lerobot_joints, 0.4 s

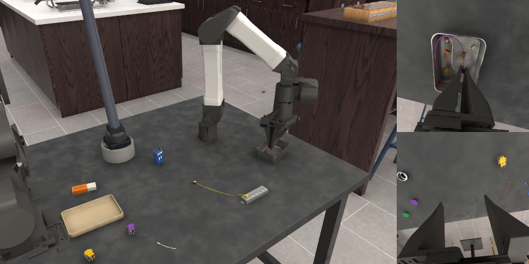R joints 1 25 74 82 90 -3, 397 -296 121, -1 0 -100, -7 100 0, 75. L joints -45 -3 130 53 87 60, 246 420 27, 3 -4 -100, -96 -26 -2, 7. Camera 892 -250 575, -75 46 -48, 52 85 0
{"right_j1.pos": 1.0, "right_j2.pos": 25.2, "right_j3.pos": 73.8, "right_j4.pos": 81.6, "right_j5.pos": 90.0, "right_j6.pos": -2.7, "right_grip.pos": 100, "left_j1.pos": -45.1, "left_j2.pos": -2.7, "left_j3.pos": 129.8, "left_j4.pos": 53.3, "left_j5.pos": 87.0, "left_j6.pos": 60.0, "left_grip.pos": 9}

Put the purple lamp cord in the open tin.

{"right_j1.pos": 1.0, "right_j2.pos": 25.2, "right_j3.pos": 73.8, "right_j4.pos": 81.6, "right_j5.pos": 90.0, "right_j6.pos": -2.7, "right_grip.pos": 100, "left_j1.pos": -45.7, "left_j2.pos": -1.9, "left_j3.pos": 130.2, "left_j4.pos": 52.3, "left_j5.pos": 87.0, "left_j6.pos": 59.5, "left_grip.pos": 0}
